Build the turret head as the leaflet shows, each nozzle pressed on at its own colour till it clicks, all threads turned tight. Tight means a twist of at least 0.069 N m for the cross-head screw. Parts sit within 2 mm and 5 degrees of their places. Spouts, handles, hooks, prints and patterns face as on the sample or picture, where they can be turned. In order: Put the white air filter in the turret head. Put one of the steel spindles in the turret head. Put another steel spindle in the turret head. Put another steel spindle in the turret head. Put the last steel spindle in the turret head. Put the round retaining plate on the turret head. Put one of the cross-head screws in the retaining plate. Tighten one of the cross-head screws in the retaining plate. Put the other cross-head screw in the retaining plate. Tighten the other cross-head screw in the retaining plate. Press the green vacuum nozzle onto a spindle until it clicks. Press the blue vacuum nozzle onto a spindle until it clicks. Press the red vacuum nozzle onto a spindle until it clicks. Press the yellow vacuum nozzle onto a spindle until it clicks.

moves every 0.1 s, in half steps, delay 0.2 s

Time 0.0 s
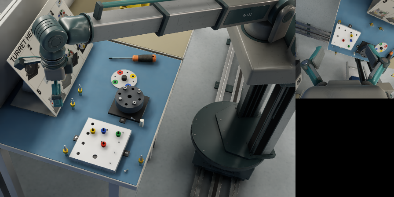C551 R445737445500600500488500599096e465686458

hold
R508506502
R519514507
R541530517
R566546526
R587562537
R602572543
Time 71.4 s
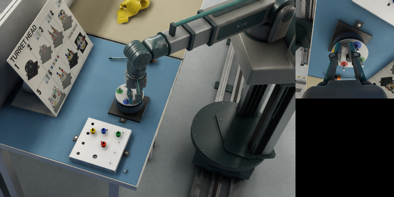C551 R502792486500600500407500464015e523736499

R501500498500344500500
R500500500500344500500
R500500500500344500500
R500500500500352500500
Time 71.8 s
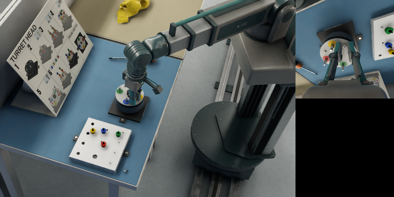C551 R502792486500600500464500407015e523736499

R500500500500388500500
R500498500500430500491
hold
hold
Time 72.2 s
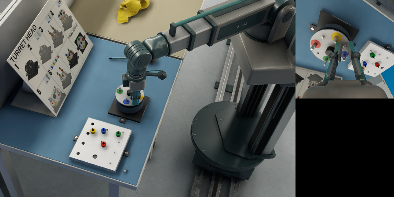C551 R502792486500600500529500404015e524736499

hold
hold
hold
R499500502500500500497
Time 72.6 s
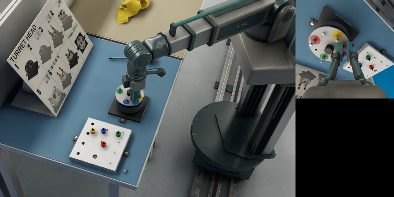C551 R502792486500600500535500406008e524736499

hold
hold
R500500500500546500500
R500500500500592500500
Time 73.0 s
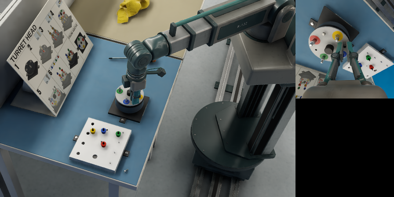C551 R502792486500600500535500406007e524736499

R500500500500632500500
R499500502500648500500
R499500502500654500500
R499500502500656500500
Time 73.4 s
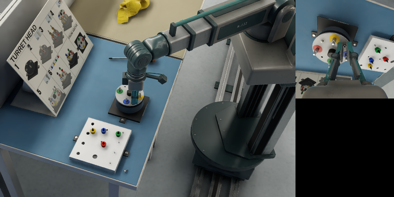C551 R502792486500600500480500402007e524736499

R500500500500656500500
R500500500500656500500
R500500500500656500500
R499500502500656500500
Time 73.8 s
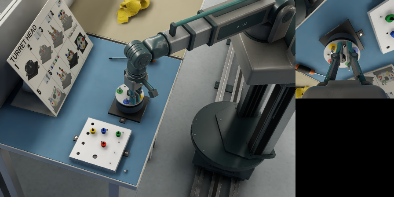C551 R502792486500600500414500449007e524736499

R499500502500656500500
R499500502500656500500
R499500502500656500500
R500500500500656500500
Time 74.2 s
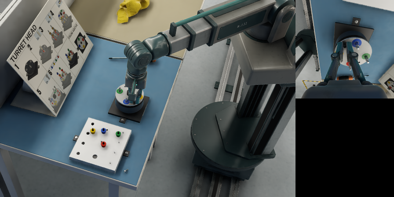C551 R503792486500600500405500530007e524736499

R500500500500656500500
R499500502500656500500
R499500502500656500500
R499500502500656500500
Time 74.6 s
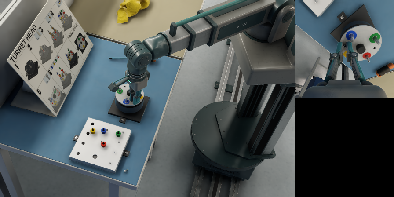C551 R503792486500600500458500591007e524736499

R499500502500656500500
R499500502500656500500
R499500502500656500500
R499500502500656500500
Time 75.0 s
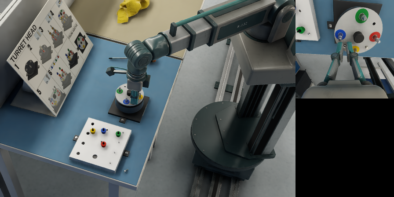C551 R503792486500600500539500592007e524736499

R499500502500656500500
R499500502500656500500
R499500502500656500500
R499500502500656500500
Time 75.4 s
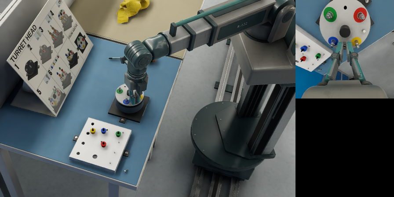C551 R503792486500600500594500533007e524736499

R499498502500656500500
R499498502500648500500
R499498502500612500500
R499498502500570500507
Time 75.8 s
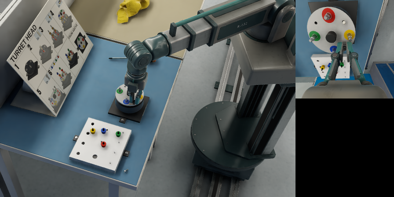C551 R502792486500600500588500453007e524736499

hold
hold
hold
R501500498500494500500
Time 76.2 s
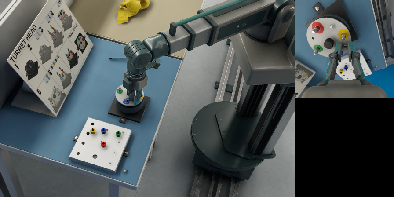C551 R502792486500600500570500429015e523735499

R501500498500454500500
R500500500500408500500
R500500500500372500500
R500500500500354500500
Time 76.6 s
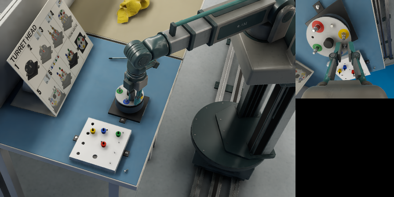C551 R502792486500600500582500443014e524735499

R500500500500348500500
R500500500500346500500
R500500500500344500500
R500500500500344500500
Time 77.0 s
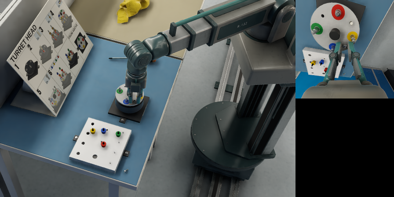C551 R502792486500600500598500518014e524735499

R500500500500344500500
R500500500500344500500
R500500500500344500500
R500500500500344500500
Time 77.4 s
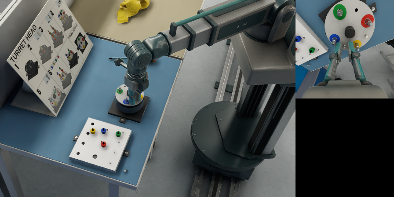C551 R502792486500600500553500585014e524735499

R500500500500344500500
R500500500500344500500
R500500500500344500500
R500500500500344500500
